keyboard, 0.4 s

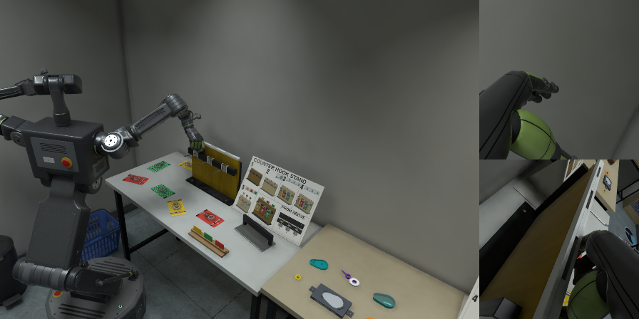R -199 853 1655, -6 99 -9, 76 -1 -64, 12, tips 17 28 107, 18 64 107, 6 45 62, -10 43 56, -22 41 51. L -981 556 1780, 36 51 78, 74 35 -57, 96, tips 15 12 123, 21 -106 124, 4 -106 125, -13 -107 122, -28 -104 102. Base. Camera 1829, 2 47 88, 100 -5 0

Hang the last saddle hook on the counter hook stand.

R> x4 thumb 0 -4 3 index -1 6 3
